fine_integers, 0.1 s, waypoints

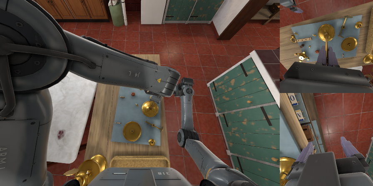R 523 -331 56, 0 0 -100, 0 -100 0, 94. L 389 -92 316, 0 0 -100, -91 41 0, 10. Base. Head 0 69. Camera 216 0 853, 36 0 -93, 0 -100 0
52298,-33093,5619,31414,6,0,9400,38893,-9248,31629,-17084,26351,-11,976,0,0,0,-9,11990

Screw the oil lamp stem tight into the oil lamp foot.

52328,-33085,5668,31414,6,4,9400,38907,-9251,31709,-6371,30752,-19,2076,-1,1,0,171,11851
